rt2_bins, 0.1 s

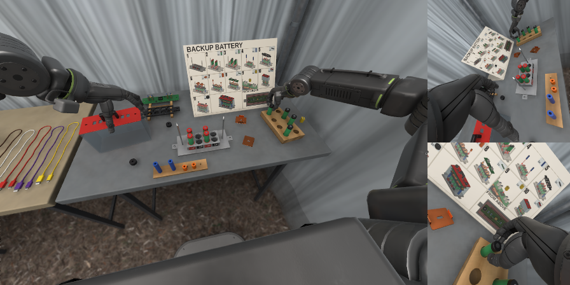R 606 -377 74, 1 0 -100, 100 0 1, 27, tips 13 19 104, 20 59 105, 5 59 105, -9 34 55, -18 33 50. L 462 159 227, 0 0 -100, -71 70 0, 81, tips 13 10 103, 18 -89 104, 3 -90 105, -11 -90 102, -24 -88 86. Base. Camera 127 -15 508, 59 -12 -80, -19 -98 0

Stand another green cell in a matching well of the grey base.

0 128 128 128 128 128 128 178 128 130 128 127 126 128 128 126 128 128 128 128 128 128 128 128 128 128 128 128 128 0 128 128 128 128 128 128 128 128 128 128 128 128 128 128 128 128 128 128
